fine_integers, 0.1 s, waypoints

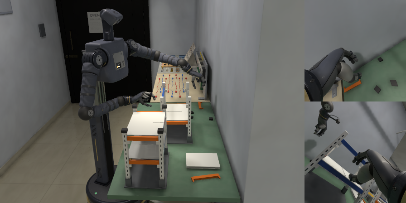R 358 3 216, 85 21 -49, 43 27 86, 40, tips 15 20 124, 24 74 125, 6 74 125, -10 40 66, -22 39 60. L 572 396 229, 16 -5 -99, -94 -30 -13, 40, tips 15 -20 124, 23 -74 125, 6 -74 125, -10 -40 66, -22 -39 60. Base. Camera 1168 -1580 903, -42 83 -36, 90 44 -4
35810,335,21575,12331,18685,9615,3955,1534,1958,12405,2417,7398,12498,639,7428,12532,-966,4025,6610,-2157,3882,5953,57181,39637,22921,-24843,18241,-2419,3951,1508,-1954,12437,2348,-7387,12523,615,-7423,12515,-985,-4045,6610,-2161,-3937,5988,0,0,0

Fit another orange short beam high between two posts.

32890,2059,17877,13919,20154,6635,4036,1546,1896,12405,2418,7450,12498,634,7481,12463,-971,4019,6576,-2138,3875,5953,56058,46376,16164,-25340,17977,-1546,3861,1491,-1936,12437,2347,-7313,12591,616,-7437,12519,-986,-4046,6617,-2143,-3939,5995,-24,0,-7
